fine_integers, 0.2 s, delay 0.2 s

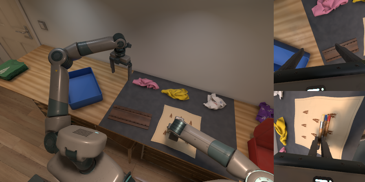R 522 -236 964, 46 7 -88, -87 -13 -47, 13. L 619 241 1127, 0 0 -100, 0 -100 0, 128. Base. Camera -1 -242 1820, 59 33 -74, 52 -85 3
52181,-23645,96450,-20757,17865,-4474,1292,61926,24071,112749,-31410,-6,36,12800,0,0,0

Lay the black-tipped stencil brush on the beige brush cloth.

52434,-24125,94343,-20732,17894,-4500,974,61929,24068,112748,-31411,-5,22,12800,1,0,0
